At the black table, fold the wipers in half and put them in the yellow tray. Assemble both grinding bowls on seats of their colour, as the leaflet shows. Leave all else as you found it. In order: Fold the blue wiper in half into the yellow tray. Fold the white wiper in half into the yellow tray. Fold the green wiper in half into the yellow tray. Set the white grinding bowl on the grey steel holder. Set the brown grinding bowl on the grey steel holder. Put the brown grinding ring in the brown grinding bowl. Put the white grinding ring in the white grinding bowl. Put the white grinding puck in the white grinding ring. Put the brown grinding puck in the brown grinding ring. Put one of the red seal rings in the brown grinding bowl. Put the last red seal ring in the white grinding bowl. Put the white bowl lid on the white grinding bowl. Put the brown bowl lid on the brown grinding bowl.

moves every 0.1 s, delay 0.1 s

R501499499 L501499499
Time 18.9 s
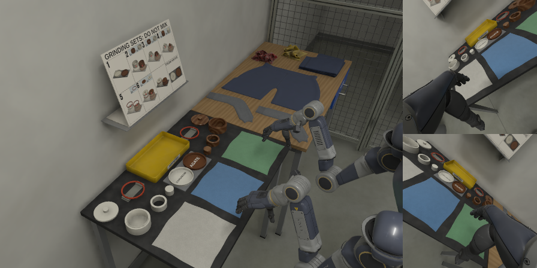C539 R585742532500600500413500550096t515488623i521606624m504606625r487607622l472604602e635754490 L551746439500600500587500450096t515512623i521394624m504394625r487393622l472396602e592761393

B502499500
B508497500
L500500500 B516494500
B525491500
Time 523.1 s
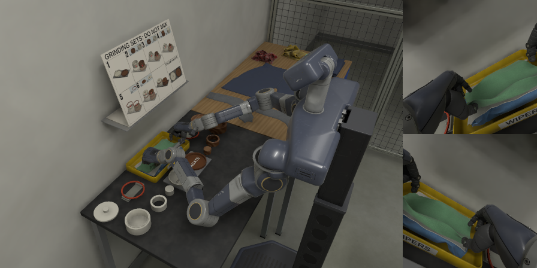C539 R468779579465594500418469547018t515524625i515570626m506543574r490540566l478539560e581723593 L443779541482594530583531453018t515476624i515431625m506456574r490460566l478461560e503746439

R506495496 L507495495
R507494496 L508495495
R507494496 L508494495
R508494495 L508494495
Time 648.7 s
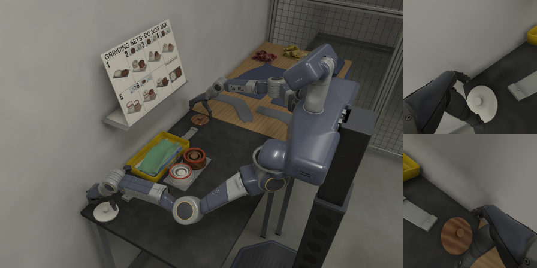C539 R500779643500600500413500550096t515480619i521612622m504614621r488614618l473606601e594712601 L399778478500600501587500450096t516512623i524394624m506394625r490460567l479462563e491728428

Rt500504503i502498501m501496502r500458499l501481507
Rt500507503i503495502m502494503r501432474l504447500 Ll500500499
Ri502495503m502494503r502442454l506436472
Rr501473454l504459455
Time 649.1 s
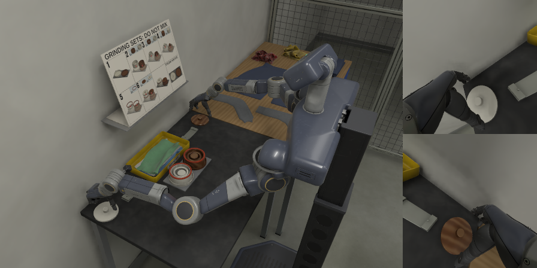C539 R500779643500600500413500550096t515484622i523609623m505610623r488567614l474581608e594712601 L399778478500600501587500450096t515512623i524394624m506394625r490460566l479462561e491728428

Rr501495474l501487465 Ll500499499
Rl500500486
Rl501500495
Rr500500499
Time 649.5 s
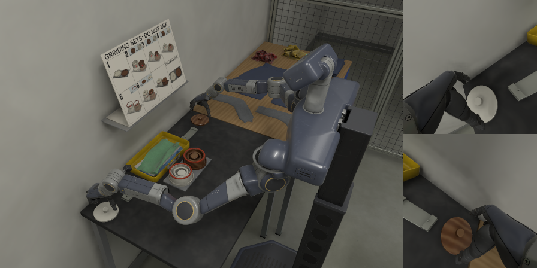C539 R500779643500600500413500550096t515488623i524605625m506606625r490540567l478539563e594712601 L399778478500600501587500450096t515512623i524394624m506394625r490460566l479461560e491728428

hold
Rl500500499
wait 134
Rt500502501i500499500m500499500 Lt500499500i500501501m500501500
R500500498t500516502i500490501m500491500 Lt500491501i500514501m500509500
Rt500518502i500489501m500488500 L501500499t500488501i500516501m500512500
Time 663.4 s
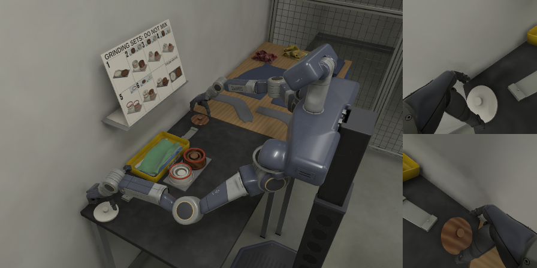C539 R499779643500600500413500550096t515489623i523602626m506605625r490540566l478539560e594712601 L399778478500600501587500450096t515511623i524395624m506395625r490460566l479461560e491728428

R500501498i500491499m500488500 L501502499t500486501i500512500m500512500
R501501498t500510500i500492499m500488500 L501503499t500488500i500512500m500512500
R501502498t500512500i500490500m500488500e495498500 L502503499t500488500i500513500m500512500
R500502498t500511500i500488500m500488500 L502503500t500487500i500512500m500512500
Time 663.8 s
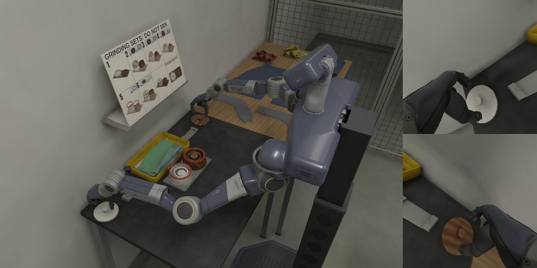C539 R499780643500600500413500550065t515509625i523588625m506589625r490540566l478539560e594712601 L399779478500600501587500450065t515494625i524416625m506411625r490460566l479461560e491728428

R500502498t500503500i500489500m500489500 L501503499t500490500i500505500m500511500
R500503498t500502500i500496500m500495500 L501503499t500497500i500503500m500505500
R500503498t500502500i500497500m500496500 L501503500499500501500t500498500i500501500m500504500
R500502498t500499500i500499500m500499500 L501503500t500498500i500503500
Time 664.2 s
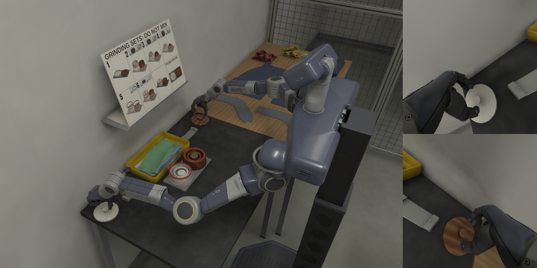C539 R499781642500600500413500550047t515516625i523577626m506577625r490540566l478539560e593712601 L399781477500600500587500450045t515484625i524424625m506423625r490460566l479461560e491728428

R500502498t501507499i500495499m500495499r500500499l501500499 L502503499500500500500t500489498i499506499m500506498r500500497l500500498
R500503498t500502500i500499500m500499500 L502503499t500496499i500502499m500502499r500500499l500500499
R501503499t500509498i500496499m500496499r500500499l500500498 L501503499t500502500i500497500m500499500r500500501l500500501
R501502499t500498500i500501500m500502500r500500501l500500501 L501503500l500500501
